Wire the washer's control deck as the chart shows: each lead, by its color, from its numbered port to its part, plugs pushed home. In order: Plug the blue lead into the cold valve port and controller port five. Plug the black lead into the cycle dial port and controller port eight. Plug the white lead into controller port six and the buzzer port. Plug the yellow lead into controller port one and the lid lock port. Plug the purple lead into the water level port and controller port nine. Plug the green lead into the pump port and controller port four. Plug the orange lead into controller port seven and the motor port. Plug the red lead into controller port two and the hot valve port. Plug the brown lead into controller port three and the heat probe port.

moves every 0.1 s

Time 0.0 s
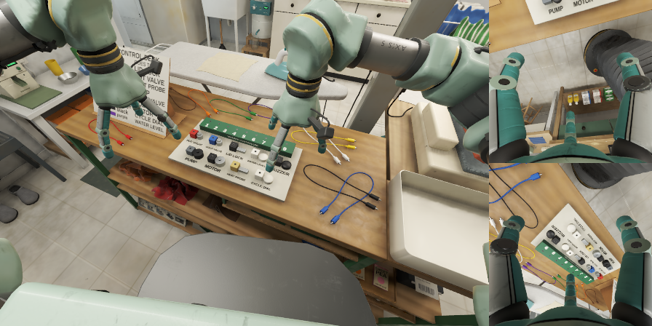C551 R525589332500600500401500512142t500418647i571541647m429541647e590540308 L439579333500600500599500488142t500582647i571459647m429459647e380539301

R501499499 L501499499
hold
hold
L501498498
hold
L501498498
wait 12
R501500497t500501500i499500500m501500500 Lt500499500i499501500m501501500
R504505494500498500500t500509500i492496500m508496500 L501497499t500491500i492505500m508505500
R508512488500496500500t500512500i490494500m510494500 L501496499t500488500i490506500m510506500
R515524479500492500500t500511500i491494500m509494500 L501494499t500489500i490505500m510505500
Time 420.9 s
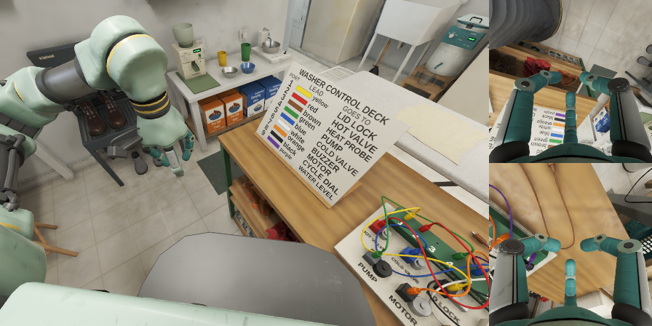C551 R690616254500600500580500440033t500475632i521513633m479512632e641543204 L459591320500600500401500512034t500525647i521488646m478488646e393555314

R498491506
hold
hold
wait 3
R493496507
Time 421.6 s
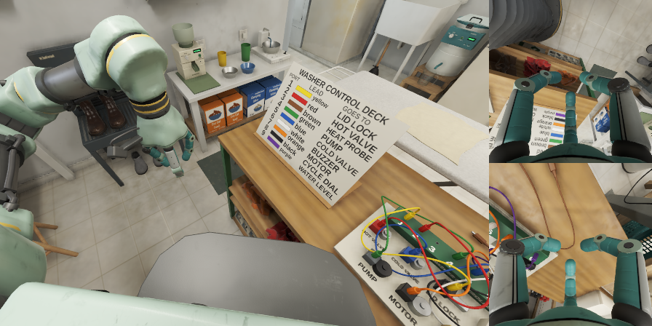C551 R690615255500600500580500440033t500475632i521513633m479512632e641543205 L459591320500600500401500512034t500525647i521488646m478488646e392555314

R485494516
R472489532
R460486544
R452483555
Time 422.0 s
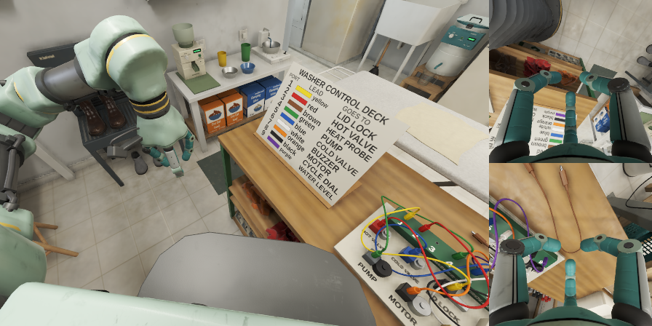C551 R683613264500600500580500440033t500475632i521513633m479512632e641544207 L459591320500600500401500512034t500525647i521488646m478488646e392555314

R447482560
R446481562
R445481563
R446481562
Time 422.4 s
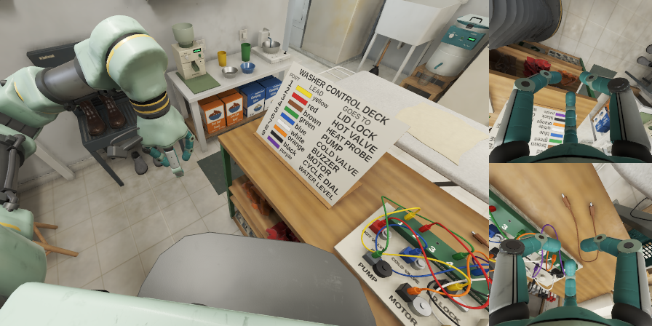C551 R666607284500600500580500440033t500475632i521513633m479512632e643548217 L459591320500600500401500512034t500525647i521488646m478488646e393555314

R445481563
R446481563e498523563
R445481563501499500500
R446481562
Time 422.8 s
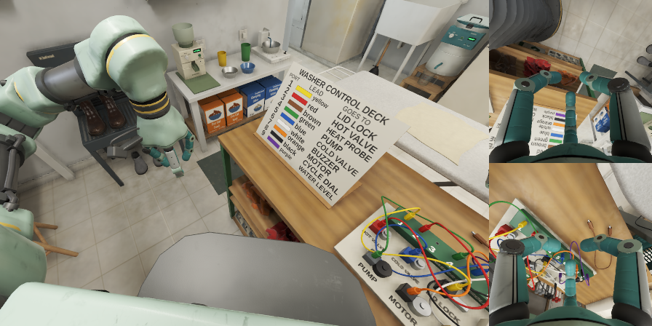C551 R648601306500600500580500440033t500475632i521513633m479512632e643557236 L459591320500600500401500512034t500525647i521488646m478488646e393555314

R447483559e486500567
R454489551e485496558
R465497540e487495543
R478504524
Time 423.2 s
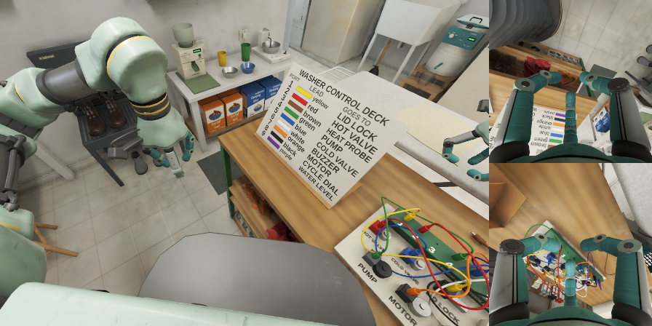C551 R632598324500600500580500440033t500475632i521513633m479512632e639556255 L459592320500600500401500512034t500525647i521488646m478488646e393555313

R489508511
hold
R498503499
R499500499
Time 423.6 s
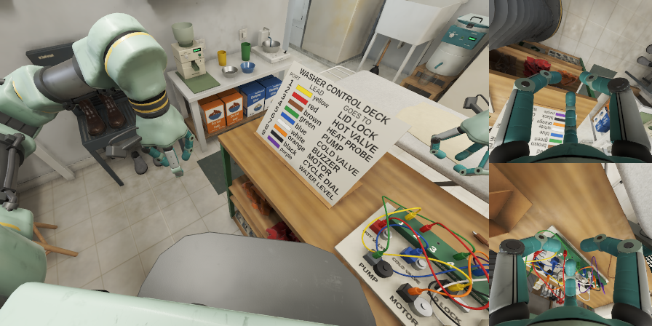C551 R629599327500600500580500440033t500475632i521513633m479512632e638556258 L459590320500600500401500512034t500525647i521488646m478488646e393555313

hold
hold
hold
B497498500
B489491500
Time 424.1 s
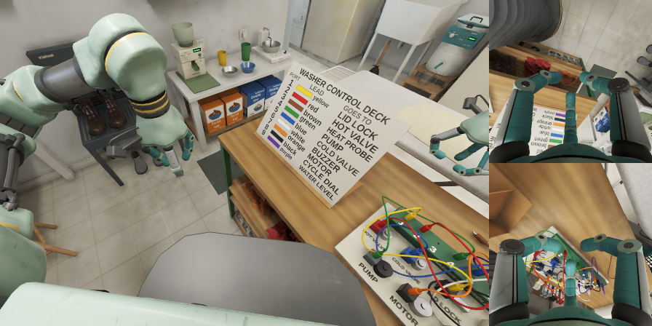C551 R630599327500600500580500440033t500475632i521513633m479512632e638556258 L459591320500600500401500512034t500525647i521488646m478488646e393555313

B478481501
B467471501
B458464500
B453461500
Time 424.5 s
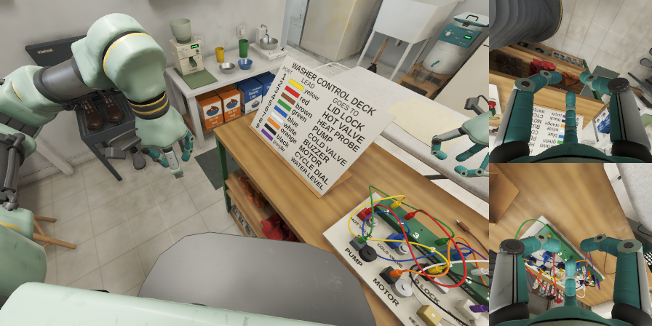C552 R630599326501600500580500440033t500475632i521513633m479512632e639556256 L459591318500600500401501512034t500525647i521488646m478488646e394555312

B452460501
B456463501
B462468500
B472477500
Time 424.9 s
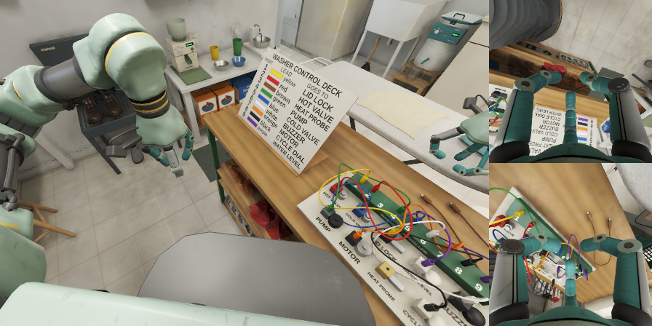C551 R629599328500600501580501440033t500475632i521513633m479512632e637557260 L458590320500600500401500512034t500525647i522488646m478488646e392555315

B484487500
hold
hold
hold
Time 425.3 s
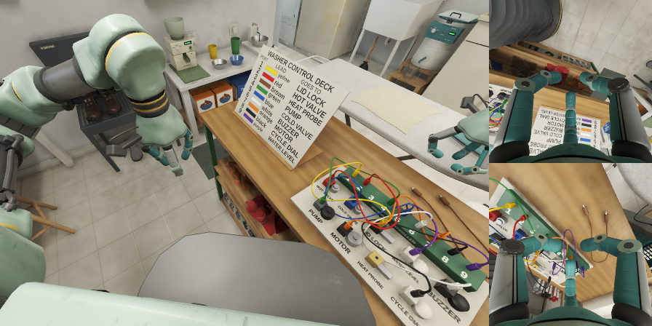C551 R629600328500600500580500440033t500475632i521513633m479512632e637557260 L458591321500600500401500512034t500525647i522488646m478488646e392555314

hold
hold
hold
hold
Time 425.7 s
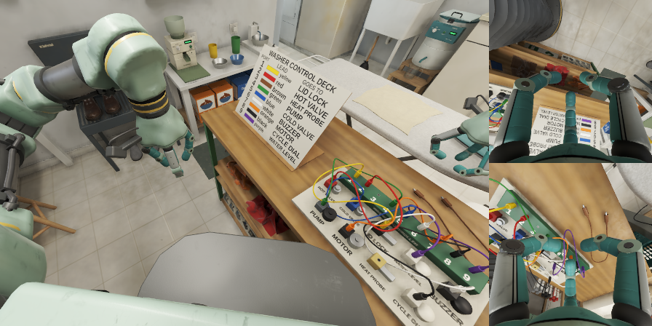C551 R630599327500600501580500440033t500475632i521513633m479512632e638557258 L459590320500600500401500512034t500525647i522488646m478488646e393555314

hold
hold
hold
hold
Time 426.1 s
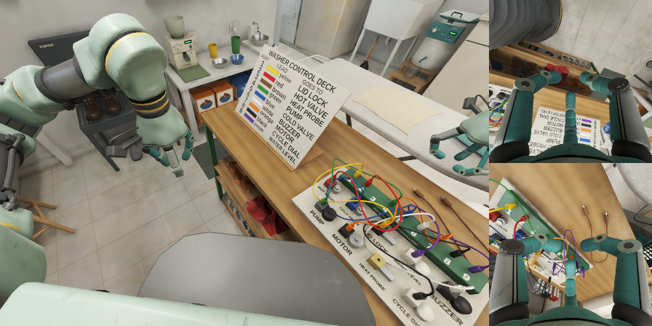C551 R629599327500600500580500440033t500475632i521513633m479512632e638557258 L459591320500600500401500512034t500525647i522488646m478488646e393555313

hold
hold
hold
hold
hold
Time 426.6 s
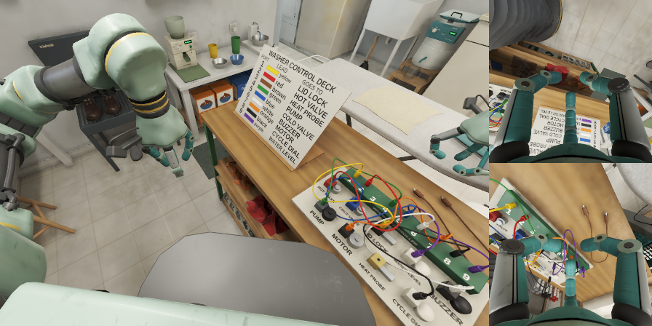C551 R630599327500600501580500440033t500475632i521513633m479512632e638557258 L459591320500600500401500512034t500525647i522488646m478488646e393555313

hold
R506504498500506500500 L507499501500507498500
R514510496500513500500 L517500503500516496500
R529521493500525500500 L534501506501532492500
R542531490500534500500 L549501509502544489500
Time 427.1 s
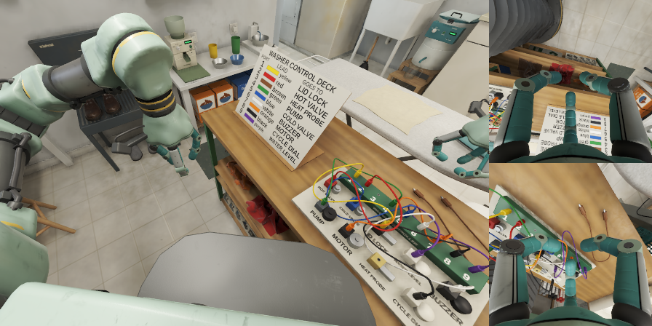C551 R634602326500600500572500431033t500475632i521513633m479512632e639558257 L464591321504600500404504527034t500525647i522488646m478488646e396555315

R551538488500542500500 L561502511504555486500
R553541488500544500500 L566502513507559484500
R545539490500538500500 L568502513510561483500
R535536492500529499500 L568502514513561482500
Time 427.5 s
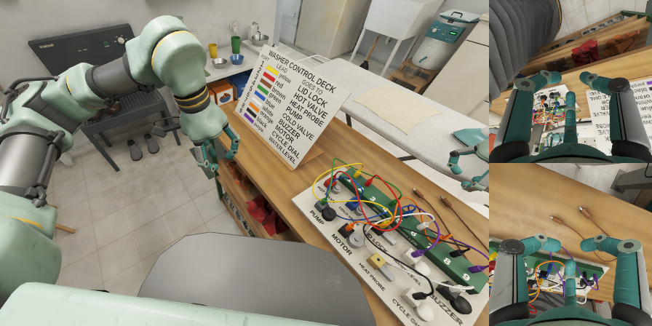C551 R650616323499600500532500405033t500475632i521513633m479512632e639564253 L485592325520598498442514580034t500525647i522488646m478488646e408558322

R520527494500518499500 L568502513516561482500
R509518497 L568502513518560482500
R501508498 L568502513521559482500
R499503499 L569502514524558481500
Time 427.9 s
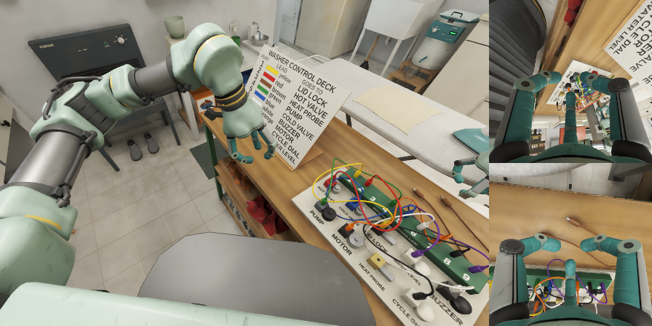C551 R656624322500600500516500401033t500475632i521513633m479512632e638567253 L509593330537593495511501599034t500525647i522488646m478488646e421561326

L569502514527557480500
L569502514529555480500e543516505
L568502514532553480500
L568503513534552480500
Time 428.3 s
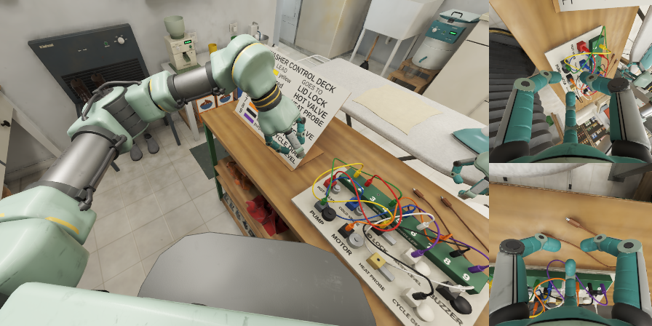C551 R656625322500600500516500401033t500475632i521513633m479512632e638567253 L533594335553584493564465568034t500525647i522488646m478488646e435565328

L566502513535549480500
L562502512535544481500
L549502510529535484500
L535501507523524488500
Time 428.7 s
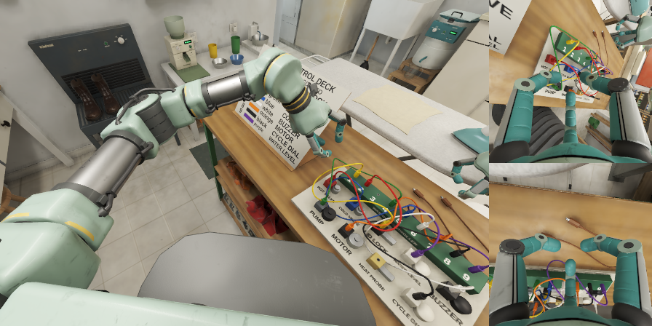C551 R656625322500600500516500401033t500475632i521513633m479512632e638567253 L555595339567574492575434509034t500525647i522488646m478488646e449568328

L518500504513513493500
L508499501506506496500
hold
L499498499
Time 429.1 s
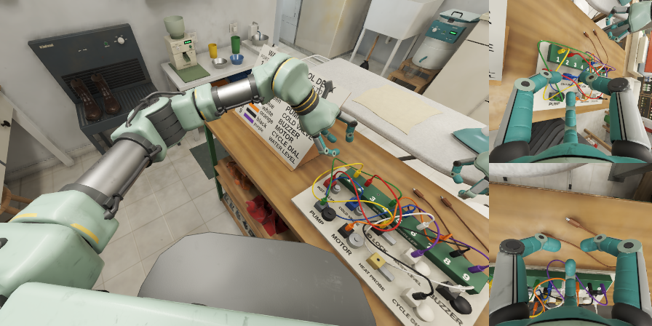C551 R656625322500600500516500401033t500475632i521513633m479512632e638567253 L560595340570571492570429492034t500525647i522488646m478488646e452569328

hold
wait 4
L497498499
hold
hold
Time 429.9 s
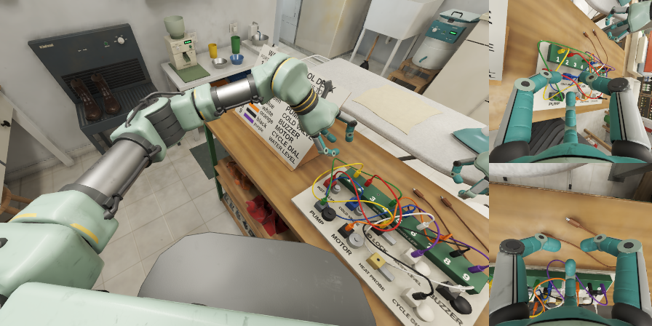C551 R656625322500600500516500401033t500475632i521513633m479512632e638567253 L560595340570571492570429492034t500525647i522488646m478488646e452569328

hold
R500504501 L489498500
R502512503500501500500 L477499501
R505524506 L458499504
R507533508500502500500t500501500i500499499 L445499505
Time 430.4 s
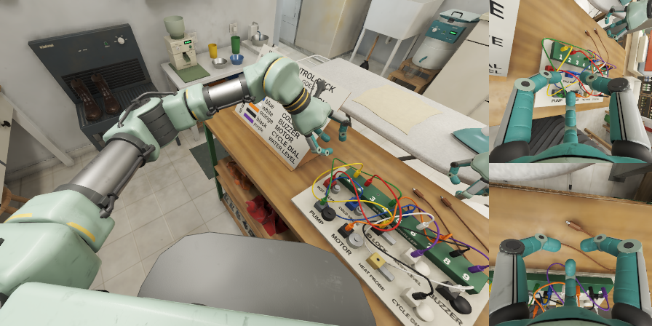C551 R657628323500600500516500401033t500475632i521513633m479512632e637569255 L554595341570571492570429492034t500525647i522488646m478488646e446570328

R507537509t500503499i497498498m503498499 L444498505
R506536507t500500501i500499500m500500501 L453498503
R504531504t500501500i498499499m502499499 L471499501
R502526501t500503501i498499501m503499501 L485499500
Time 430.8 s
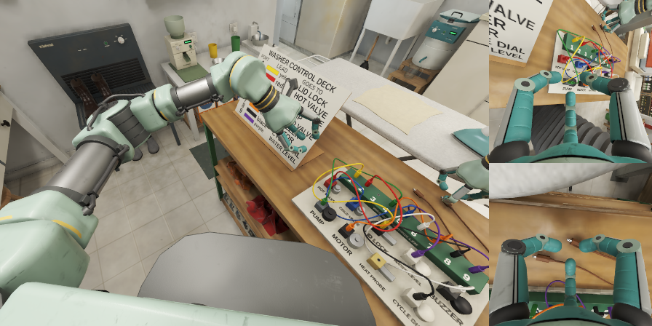C551 R660641326500600499515499401030t500477632i520511632m480512632e634575260 L538595343571570492570429492034t500525647i522488646m478488646e432570327

R500519499t500504500i497498501m504498500
R499514499t500504500i497498501
Rt500504500i496498500m504497500 L499498499501500500500
R498502499i496498500m504497500
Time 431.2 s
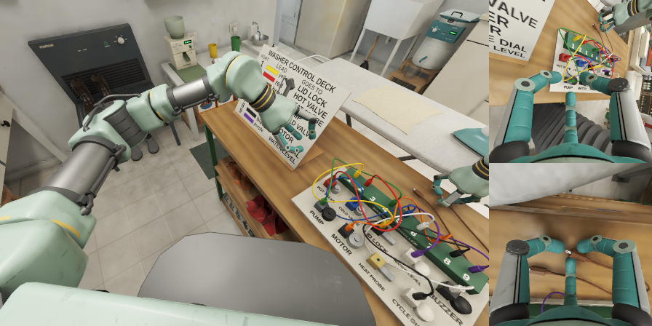C551 R660647326500600500515500401021t500482632i516509633m484509632e632578261 L537595343570571492570429492034t500525647i522488646m478488646e430570327

Rt500504500i496498500m504498500
Rt500504500i496498500m504498500 L499499499
Rt500504500i500501500m500501500
R499499499t500500499i498499499m502499499
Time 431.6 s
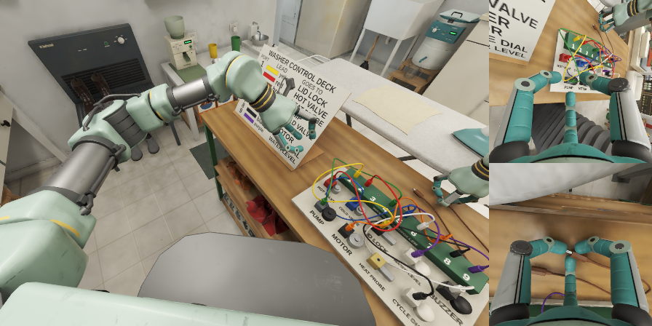C551 R660647326500600500515500401015t500486633i514508633m487508633e633578261 L537595343570571492570429492034t500525647i522488646m478488646e431570327

R499499499t500501498i495497497m505497497
R499496499t500503497i492495495m508496495
R499487499
R497476499500501500500i493497496
